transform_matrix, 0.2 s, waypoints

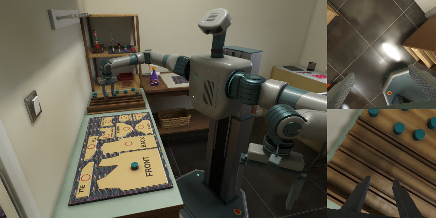R 411 -744 88, -3 -24 -97, -100 -5 4, 54. L 334 511 173, 0 0 -100, 57 -82 0, 128. Base. Camera 811 724 679, -47 -77 -44, -85 53 -1
right matrix: 0.058 -0.998 -0.026 0.411 -0.968 -0.050 -0.244 -0.744 0.243 0.039 -0.969 0.088; gripper: 0.054
left matrix: 0.821 0.571 0.002 0.334 0.571 -0.821 -0.001 0.511 0.001 0.002 -1.000 0.173; gripper: 0.128
base: 0.000 0.000 0.000

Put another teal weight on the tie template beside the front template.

right matrix: -0.024 -0.999 -0.023 0.396 -0.959 0.030 -0.283 -0.839 0.284 0.016 -0.959 0.089
